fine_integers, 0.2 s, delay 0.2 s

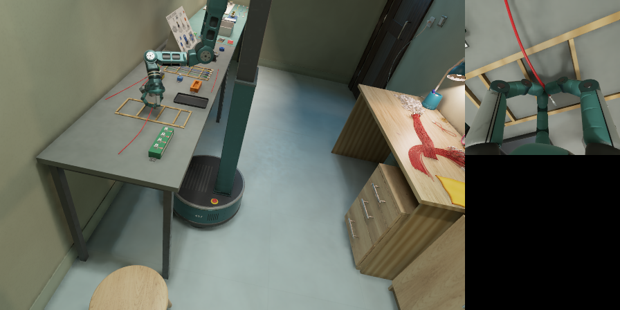R 318 178 842, 2 9 -100, 63 -78 -5, 3, tips 0 -8 136, 12 7 136, -7 4 136. Base. Camera -119 1406 1620, -1 -78 -62, -98 -12 16
31765,17807,84232,-28895,-10222,-766,307,0,-771,13619,1174,678,13613,-714,412,13631,0,0,0

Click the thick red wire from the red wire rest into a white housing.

31758,17710,93639,-28011,-9993,-3948,0,0,-471,13326,484,284,13222,-116,13,13141,3,0,-4
